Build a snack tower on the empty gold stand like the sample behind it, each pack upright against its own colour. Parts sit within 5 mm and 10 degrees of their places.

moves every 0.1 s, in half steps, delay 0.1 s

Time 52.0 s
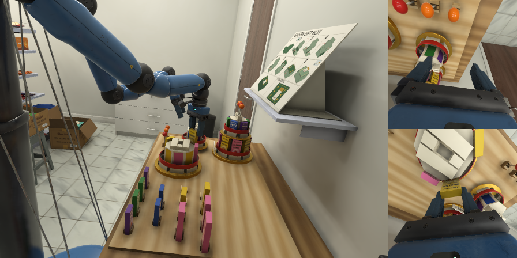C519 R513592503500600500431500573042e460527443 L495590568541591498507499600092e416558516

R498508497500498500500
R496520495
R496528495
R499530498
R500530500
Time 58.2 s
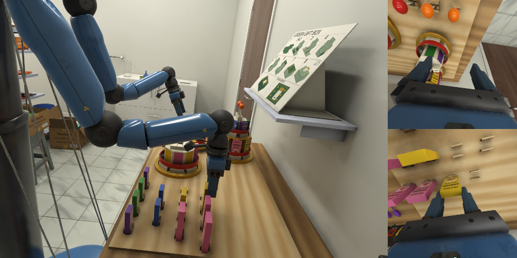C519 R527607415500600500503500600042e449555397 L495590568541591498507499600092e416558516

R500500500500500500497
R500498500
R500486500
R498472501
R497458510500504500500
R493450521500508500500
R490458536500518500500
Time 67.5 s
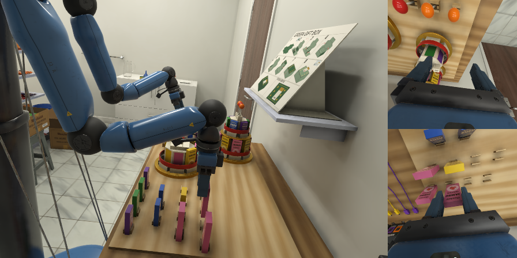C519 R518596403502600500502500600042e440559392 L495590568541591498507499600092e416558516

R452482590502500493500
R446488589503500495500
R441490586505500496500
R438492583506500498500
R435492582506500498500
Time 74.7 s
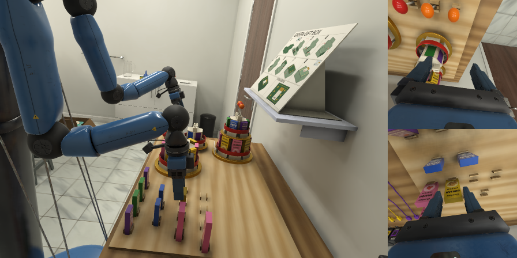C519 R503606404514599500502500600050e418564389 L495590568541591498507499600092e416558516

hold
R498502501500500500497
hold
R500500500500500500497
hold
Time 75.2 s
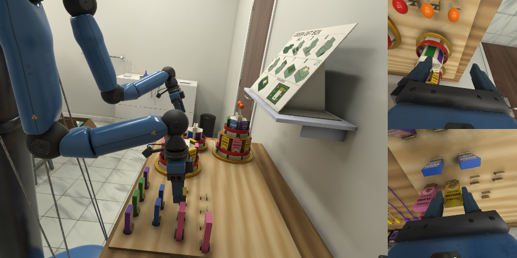C519 R502607404514599500502500600043e417564389 L495590568541591498507499600092e416558516

R500498500500500500497
R500496500
R502484499
R501470502
R497458512500496500497
R490450526500490500500
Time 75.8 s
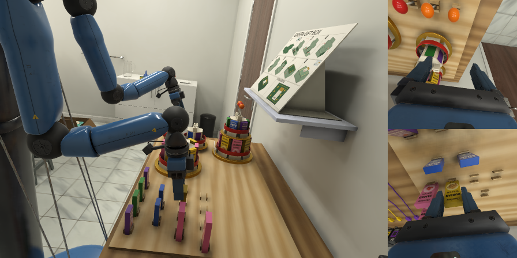C519 R502603405514599500501500600042e419563390 L495590568541591498507499600092e416558516

R483456547500480500500
R480468565500470500500
R477478577500464500500
R475482584500462500500
R471486592501464502500
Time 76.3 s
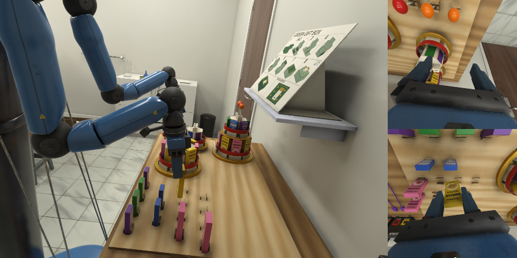C519 R498593421514599503476501597042e420563392 L495590568541591498507499600092e416558516

R471486598501464502500
R469488602500464500500
R469488602500464500500
R467492603501466502500
R467496603501468502500
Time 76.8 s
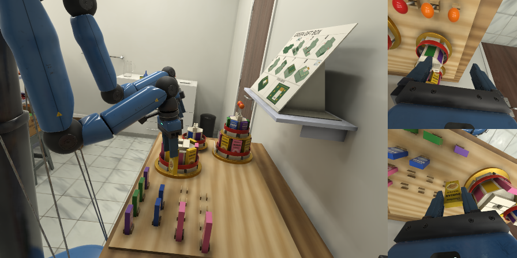C519 R489590449512599507445501583042e425562399 L495590568541591498507499600092e416558516

R469504599503474500500
R474512590503482500500
R481514566
R488510540500498500500
R494504518
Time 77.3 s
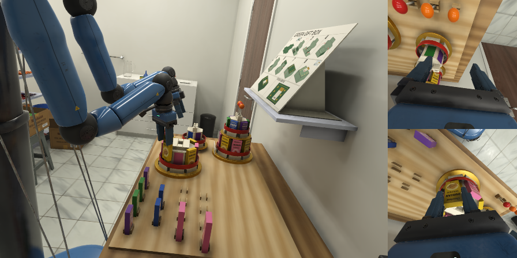C519 R482592472510599509431500572042e429560408 L495590568541591498507499600092e416558516

hold
hold
hold
hold
hold
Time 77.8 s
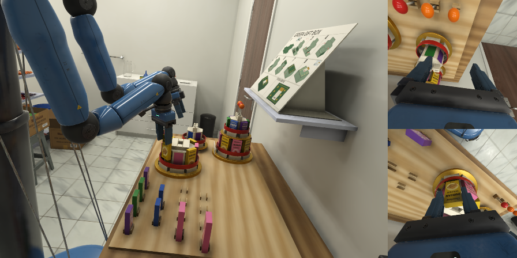C519 R482592473510599509431500572042e429560409 L495590568541591498507499600092e416558516

R503510500500498500500
R506520501
R504526499
R502530499
R500532500
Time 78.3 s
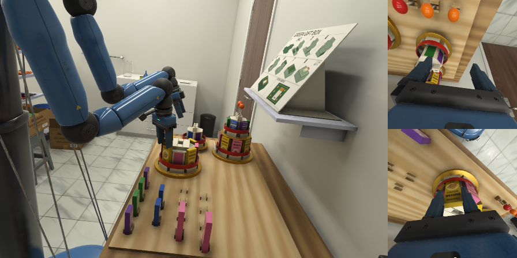C519 R483597473510599509430500572042e428560408 L495590568541591498507499600092e416558516

R500530500502500499500
R500524500
R499518498
hold
R500502500
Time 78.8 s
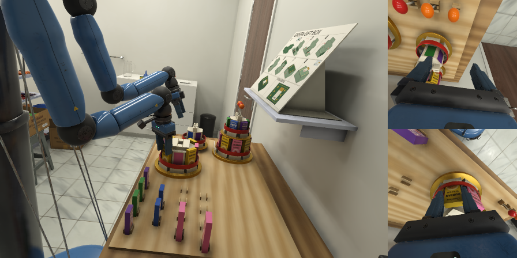C519 R483604473510599510430500572042e427561406 L495590568541591498507499600092e416558516

hold
hold
R500500500500500500508
hold
hold
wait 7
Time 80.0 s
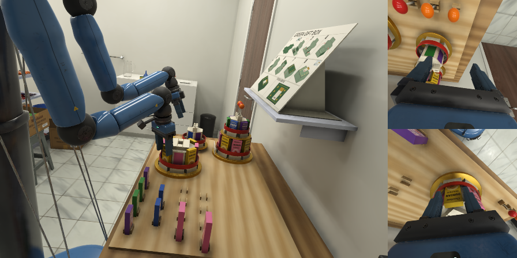C519 R483604473510599510430500572050e427561406 L495590568541591498507499600092e416558516

R500492500
R500478500
R499460498
R501446494
R503448482500506500500
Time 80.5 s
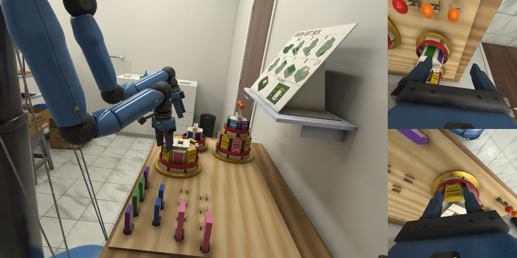C519 R483596472510599510430500572050e428560407 L495590568541591498507499600092e416558516

R508464463500514500500
R513482443500522500500
R518492427498530501500
R520500413498534501500
R522506403500534500500
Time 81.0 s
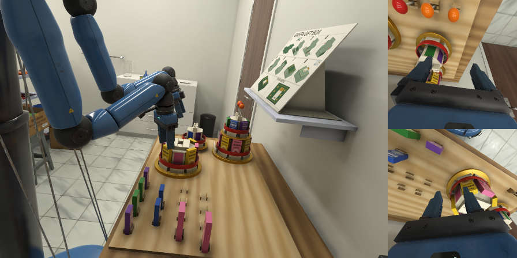C519 R486590458512599508446500584050e427561403 L495590568541591498507499600092e416558516

R523510400500534500500
R523510397499532498500
R523508397499530498500
R523508397500528500500
R523510397498526501500
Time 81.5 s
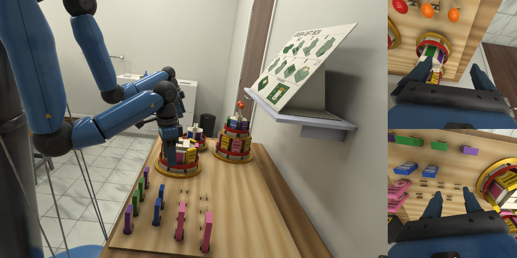C519 R493593427514599504476499597050e418563391 L495590568541591498507499600092e416558516

R524510396497526500500
R524510396499524498500
R523508397499522498500
R523508400497520500500
R523510404497514500500
